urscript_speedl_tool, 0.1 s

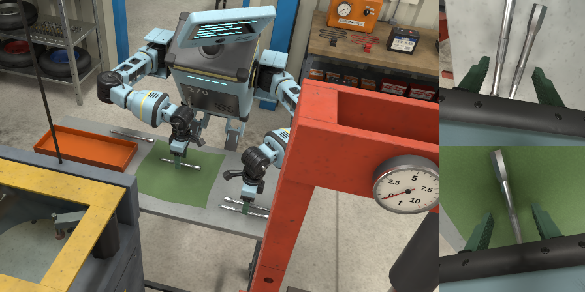R -68 1044 1114, 0 100 0, -27 0 -96, 60. L 182 1038 906, 0 100 0, 25 0 97, 68. Base. Camera 1072, 5 65 76, 100 -8 0

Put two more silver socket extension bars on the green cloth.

speedl(in_tool([-0.066, -0.021, -0.173, 0.00, 0.00, 0.00]), a=5) # right
rq_move(115) # right
speedl(in_tool([-0.001, 0.000, 0.047, 0.00, 0.00, 0.00]), a=5) # left
rq_move(97) # left
set_base([0.000, 0.000, 0.00])
